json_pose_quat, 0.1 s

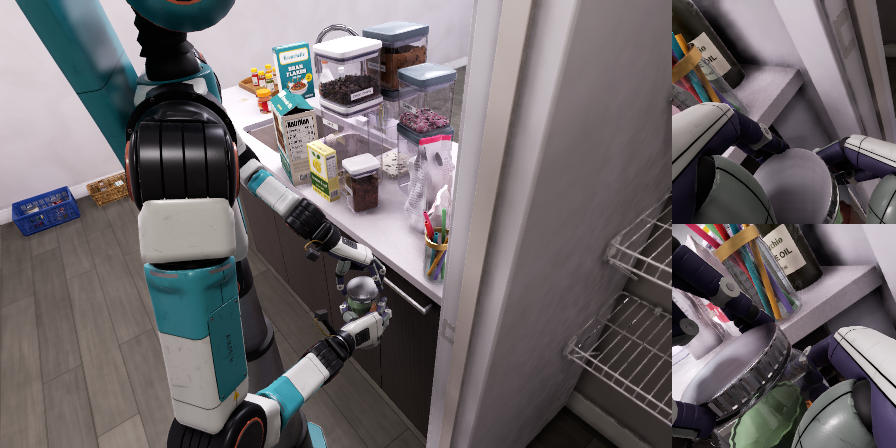R 290 21 902, 27 91 -31, 96 -28 0, 79, tips 15 3 123, 21 100 120, 3 93 123, -13 95 120, -28 92 103. L 284 20 966, -3 -17 -98, -97 25 -2, 69, tips 15 -11 123, 24 -95 122, 6 -95 123, -8 -29 69, -17 -31 60. Camera 73 -610 1650, 21 78 -59, 94 -32 -9
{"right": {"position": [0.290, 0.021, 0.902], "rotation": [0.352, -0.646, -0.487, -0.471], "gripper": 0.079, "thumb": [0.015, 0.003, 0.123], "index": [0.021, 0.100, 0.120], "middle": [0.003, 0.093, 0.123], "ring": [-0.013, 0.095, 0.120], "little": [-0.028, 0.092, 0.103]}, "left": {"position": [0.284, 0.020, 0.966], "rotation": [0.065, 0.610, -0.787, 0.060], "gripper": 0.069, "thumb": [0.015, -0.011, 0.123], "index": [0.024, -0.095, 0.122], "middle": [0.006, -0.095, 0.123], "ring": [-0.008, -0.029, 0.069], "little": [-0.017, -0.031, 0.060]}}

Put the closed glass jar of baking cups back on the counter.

{"right": {"rotation": [0.352, -0.647, -0.486, -0.470], "gripper": 0.064, "thumb": [0.016, 0.036, 0.118], "index": [0.021, 0.090, 0.122], "middle": [0.004, 0.081, 0.123], "ring": [-0.013, 0.088, 0.121]}, "left": {"position": [0.284, 0.020, 0.967], "gripper": 0.054, "thumb": [0.019, -0.054, 0.109], "index": [0.023, -0.079, 0.124], "middle": [0.006, -0.067, 0.119], "ring": [-0.008, -0.029, 0.064], "little": [-0.017, -0.031, 0.057]}}
